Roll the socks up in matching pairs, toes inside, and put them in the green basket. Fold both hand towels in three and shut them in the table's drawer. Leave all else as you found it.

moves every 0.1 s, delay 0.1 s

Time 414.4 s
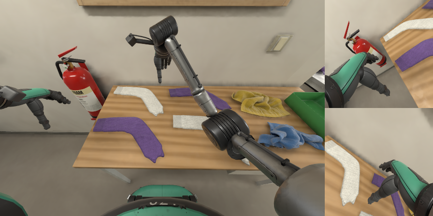C549 R499572364500600500500500600096t515488623i521606624m504606625r487607622l472604602e546572288 L402581311500600500501500400096t515512623i521394624m504394625r487393622l472396602e394586222 E500543

hold
R497503499500498500500t500501500i500499500m500499500r500499500l500499501 L506501506t500499500i500501500m500501500r500502500l500501501
R493505497500497500500t500506502i500497501m500498500r500496500l500497502e504501500 L513502513t500494502i500503501m500502500r500504500l500503502
R490507495500496500500t500501500i500499500r500498500l500499501e508499502 L519502519t500499500i500501500r500502500l500501501
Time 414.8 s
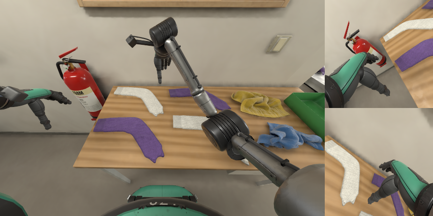C549 R498573364500600500499500600096t515488623i521605624m504606625r487606622l472604602e546573288 L403582312500600500501500400096t515512623i521395624m504394625r487394622l472396602e394586223 E500543

R488508494500495500500t500507501i500495501r500495500l500497502e509499502 L523503524t500493501i500505501r500505500l500503502
R487509493500494500500t500514502i500492502m500497500e509499502 L524504527t500486502i500508502m500503500
R488510494500494500500t500505500i500495500m500495500r500496500l500497502e510499502 L523505527t500495500i500505500m500505500r500504500l500503502
R489511494500494500500m500495500r500497500l500497501e510498502 L521506528m500505500r500503500l500503501
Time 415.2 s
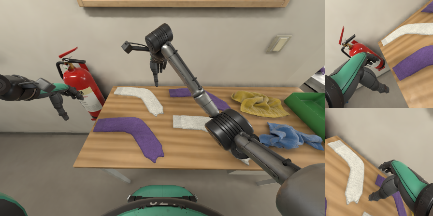C549 R493576361501600500492500600090t515497625i521599626m504604625r488601622l472600604e550572288 L412583322499600500501500400089t515503625i521401626m504396625r488400622l472400604e391582232 E500543

R490511494500494501500t500499499i500498499m500495500r500495500l500496502e511498502 L519506529t500501499i500502499m500505500r500505500l501504502
R491511494500494501500i500498500m500495500l500498501e511498502 L517507529i500502500m500505500l500502501
R493512495500494500500t500504500i500495500m500495500r500495500l500498501e511499501 L515508530500501499500t500496500i500505500m500505500r500505500l500502501
R495513495500494500500t500503500m500495500r500496500e509502499 L512508531m500505500
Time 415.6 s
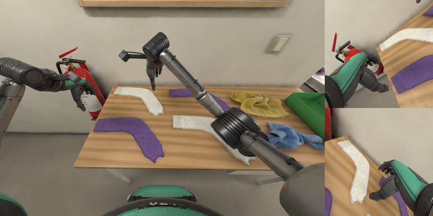C549 R489581359500600500483500599082t515499624i521595625m504597625r488596622l472595607e554571289 L420586334499600500501500400082t515501624i521405625m504403625r488405622l473405607e392580243 E500543

R497513495499494500500t500508500i500497500m500498500r500495500l500496501 L509508531t500491500i500504500m500502500r500505500l500504502
R498513495499494500500t501521500i500490501m500495500l500497501 L506508532501500500500t501478500i500510501m500506500
R499514496500494501500t500504500i500495500r500496500l500497501 L505509532t500496500i500505500m500505500r500504500l500504501
R500515497500494501500i500497500m500495500r500496500l500497501 L503510533m500505500r500504500
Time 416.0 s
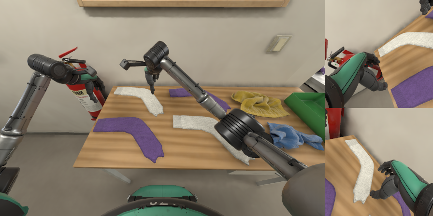C549 R487587357501600500474501597066t515510625i521589626m504592625r488590622l472591608e557573288 L424589348500600499500499400064t516489625i521412626m504408625r488410622l472409608e396580254 E500543

R501515496500494500500t499499500m500499500r500495500l500495501 L503511534t499499500i500501500m500502500r500505500l500504500
R501515496500494500500t500510499i500497500m500498500r500496500 L503513535t500489499i500504500m500502500l500503500
R501516497500494500500t500503500i500496500m500495500r500496500l500496500 L502514535t500498500i500505500m500505500r500504500l500505500
R501517497500494500500i500496500r500496500 L501515536r500504500l500503500
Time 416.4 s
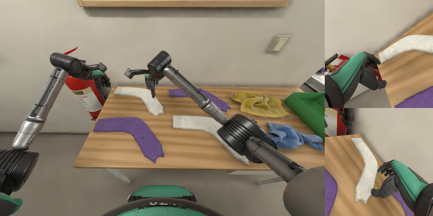C549 R487593355500600500466500594058t515514624i521585626m504588625r488585622l472586610e560576286 L426594362500600499500499400055t515484624i521416626m504413625r488415622l472414609e403580264 E500543

R501518496500494500500t500499500i500495500m500495500r500495500l500496500 L501516537t500502500i500504500m500505500r500505500l500504500
R501519497500495500500m500495500l500497500 L502517537m500505500r500504500l500503500
R501518498500495500500t500504500i500495500m500495500r500495500l500496500 L501517537t500495500m500501500r500505500l500504500
R502517498500495500500m500495500r500497500l500497500 L500516535502500501500t501482497i500509499m500504499
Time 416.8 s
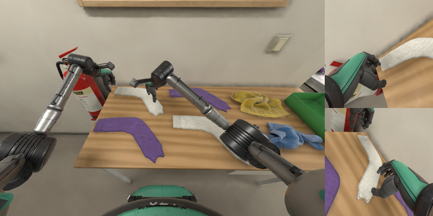C549 R487601354500600500458500591051t515515624i521579626m504581625r488579622l472581609e563580283 L426601378501600498499498400050t515485624i521421626m504419625r488421622l472419609e411577275 E500543

R502515498500495500500t500505500i500497500m500499500r500497500l500497500 L500515532t500497500i500504500m500505500r500503500l500503500
R502512498500496500500t501516497i500491498m500496499 L500512525t500496500i500504500m500504500
R501509498500497500500t500501500i500498500m500499500 L501509518t499507501i500498500m500502500
R501505499i500501500m500497500 L501505509m500501500
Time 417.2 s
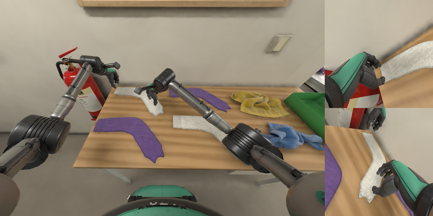C549 R488608353501600500451500587038t515523624i521573625m504577625r488576622l472578609e564582281 L426608391500600499499499400036t515477624i521427625m504424625r488424622l472423609e420570284 E500543

hold
Ri500502500m500499500
hold
hold
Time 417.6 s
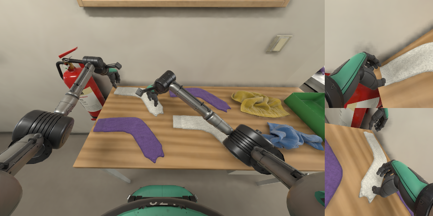C549 R488609353500600500450500587040t515520624i521574625m504574625r488575622l472578609e565582281 L427609394500600500499500400040t515481624i521425625m504425625r488425622l472423609e422569286 E500543

hold
R500504499 L501504501
R500509499 L501509501
R500511499 L502511501500501500500
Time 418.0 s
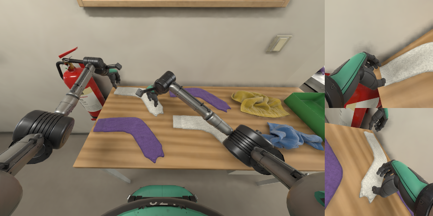C549 R488610353500600500450500587040t515519624i521575625m504575625r488575622l472578609e565583281 L427610394500600500499500400041t515481624i521425625m504425625r488425622l472423609e422569286 E500543

R500511499 L502511501500502500500
R500511499 L503511502
R500510499 L502510501500501500500
L501506500
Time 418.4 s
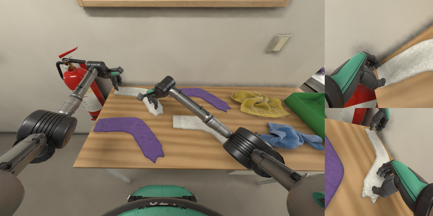C549 R488615353500600500450500587040t515519624i521575625m504575625r488575622l472578609e565584279 L428615395500600500497500400041t515481624i521425625m504425625r488425622l472423609e424569286 E500543

L501502500
hold
R501500500
hold
hold
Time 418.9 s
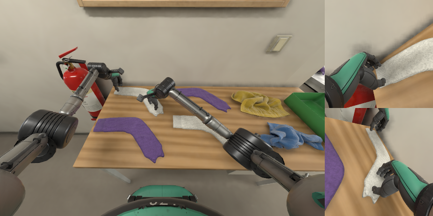C549 R488616353500600500450500587040t515519624i521575625m504575625r488575622l472578609e565585279 L428616395500600500497500400041t515481624i521425625m504425625r488425622l472423609e424569287 E500543

hold
L500499499
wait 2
L500499500
hold
R500500499 L500500500
R500501499 L500502500
R500502500 L500502500
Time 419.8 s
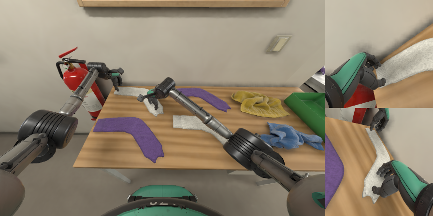C549 R488616353500600500450500587040t515519624i521575625m504575625r488575622l472578609e565585279 L428616395500600500497500400041t515481624i521425625m504425625r488425622l472423609e424569286 E500543

R500503500 L500502500
R500503500 L501502500
R500503500 L501502499
R500502500 L500503499
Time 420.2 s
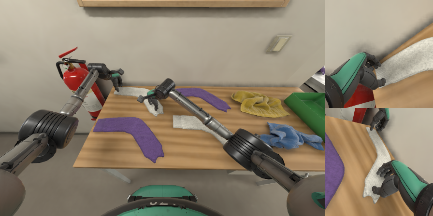C549 R488617353500600500450500587040t515519624i521575625m504575625r488575622l472578609e565585278 L428617395500600500497500400041t515481624i521425625m504425625r488425622l472423609e424569287 E500543

R500502499 L499503500
R500503499 L500503500
R500503500 L500502500
R500502500 L500502500
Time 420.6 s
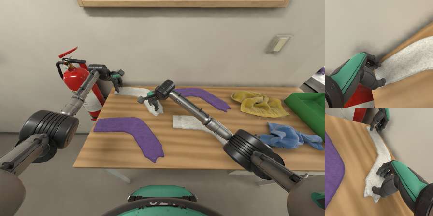C549 R488619352500600500450500587040t515519624i521575625m504575625r488575622l472578609e565585278 L428619395500600500497500400041t515481624i521425625m504425625r488425622l472423609e425570286 E500543

R500502500 L500502500
R500503500 L500502499
R500503500 L500503499
hold
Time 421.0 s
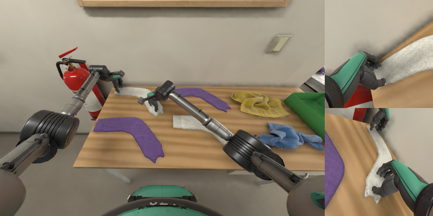C549 R488620353500600500450500587040t515519624i521575625m504575625r488575622l472578609e565586278 L428620395500600500497500400041t515481624i521425625m504425625r488425622l472423609e425570286 E500543

L500501500
hold
R500500499
hold
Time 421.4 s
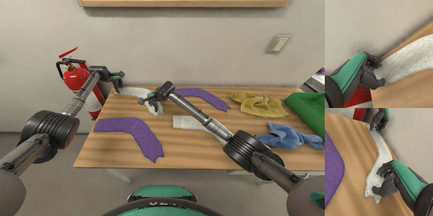C549 R488620353500600500450500587040t515519624i521575625m504575625r488575622l472578609e565586278 L428621395500600500497500400041t515481624i521425625m504425625r488425622l472423609e425570286 E500543

hold
R500501500 L500501500
R500502500 L500502500
R500503500 L500503500
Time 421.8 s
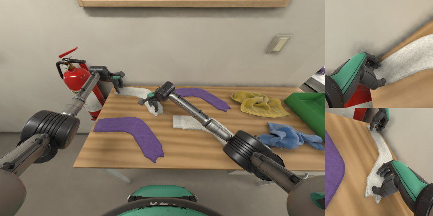C549 R488621353500600500450500587040t515519624i521575625m504575625r488575622l472578609e565586278 L428621395500600500497500400041t515481624i521425625m504425625r488425622l472423609e425570286 E500543

R500503500 L500503500
R500503500 L500503500
R500504500 L500503500
L500503500
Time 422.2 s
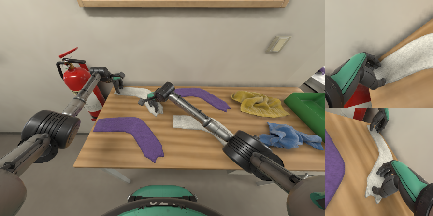C549 R488621353500600500450500587041t515519624i521574625m504574625r488575622l472578609e565586278 L428622395500600500497500400040t515481624i521425625m504425625r488425622l472423609e425570287 E500543

R500503500 L500504500
hold
Li500500501
Lm499500501
R500504500m499501501
hold
Li501499500
R500503500 Lt501500501m500499500
Ri501501501
hold
Rm500501500 Li500498500
Lt501500500
Rm501501500
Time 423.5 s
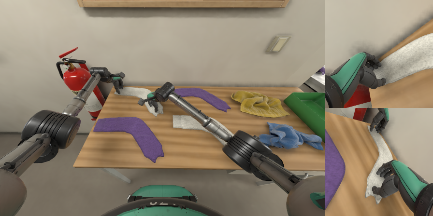C549 R488621353500600501450500587041t515519624i521574626m504575625r488575622l472578609e565586278 L428622395500600500497500400040t515481625i521425625m504425625r488425622l472423609e425570287 E500543

hold
Ri500501500 Lm501499500
Rt501501500i500497499m500499500r500496500l500496500 Lt500498499i500501500m501500500r500504500l500504500
Rt501507499i500494499m500498500r500493500l500493500 Lt501493499i500503500m500502500r500506500l500506500
R500504500t501513498i499492499m500496499 Lt501488498i500506499m500503499
Rt501516497i499492499m500496499r500496500l500496500 Lt501485497i500508499m500504499
Rt501518496i500490498m500494499r500497500l500497500 Lt501483495i500510498m500506499r500502500l500502500
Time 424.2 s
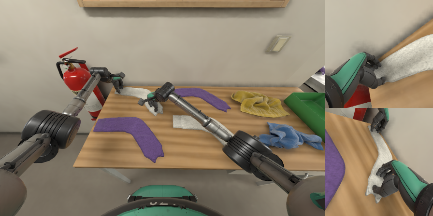C549 R488621353500600500450500587032t515525623i521570625m504573625r488569622l472571609e565586278 L428622395500600500497500400032t516475624i521428625m504427625r488430622l472428609e426570287 E500543

Rt501510498r500496500l500496500 Lt501489497r500503500l500503500
Rt500504499m500496500r500496500l500496500 Lt500492498i500506499m500505500r500504500l500504500
R501503499t500498501i500498500r500495500l500495500 L500503499t500499500i500503500r500504500l500504500
Rt499494502i500500501 Lt499502502i500501501r500504500l500503500
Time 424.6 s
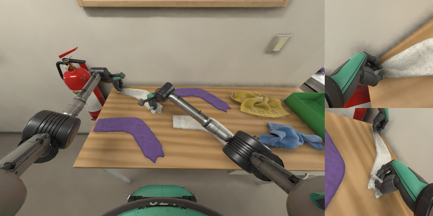C549 R488622353500600501450500587009t516540620i521561623m504567624r488565622l472567610e565586277 L428622395500600500497500400009t517459620i521437623m504433624r488433622l472431609e426570287 E500543

Rt499493502i500501501m500500501 L500504499t499506503i500499501m500500501l500503500
R501504500t499494502r500498500l501498500 Lt499506503i500498501r500503500l500503500
Rt500496502i500501501 Lt499505502m500500501
R501504500499500500500t500497501l500499500 Lt500503501
